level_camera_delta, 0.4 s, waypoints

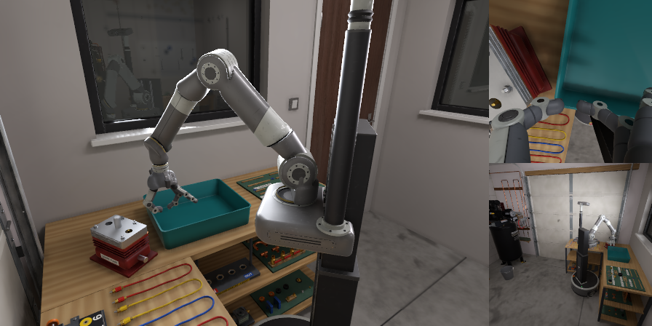R -327 586 1010, 0 100 0, 78 0 62, 20, tips 0 -23 158, 30 125 157, 0 20 160, -30 125 157. Base. Camera 753, 0 35 94, 100 0 0

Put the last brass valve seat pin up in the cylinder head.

R610509599500511500501t500500500i500499500m500500500r500499500 B500500500
